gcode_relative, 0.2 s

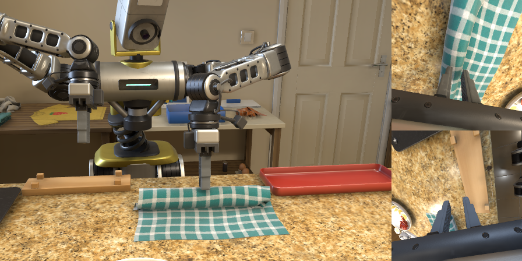R 388 -149 132, 33 -4 -94, -94 10 -34, 24. L 527 110 60, 21 -2 -98, 97 -11 21, 18. Base. Camera 1312 -84 415, -94 21 -28, 21 98 2

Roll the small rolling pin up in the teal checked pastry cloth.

T2 G91 G1 X24.2 Y-3.3 Z2.1 A0.0 B0.0 C0.0 S17.8
